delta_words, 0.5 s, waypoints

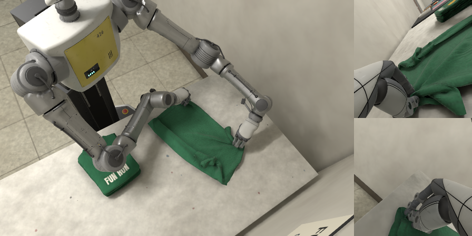R 61 1145 699, 13 98 12, 75 -18 64, 0, tips 20 58 129, 28 63 137, 5 46 130, -11 52 132. L 329 1147 475, -11 98 -16, 54 19 82, 0, tips 19 -51 129, 18 -66 135, 6 -59 134, -12 -57 131. Base. Camera 1165, 3 89 46, 100 -3 0

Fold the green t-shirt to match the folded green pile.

R right 1 up 10t502523485i492471487m500499500r500500500 L right 1t503474485i503527489m500511495r500502500 B500500500
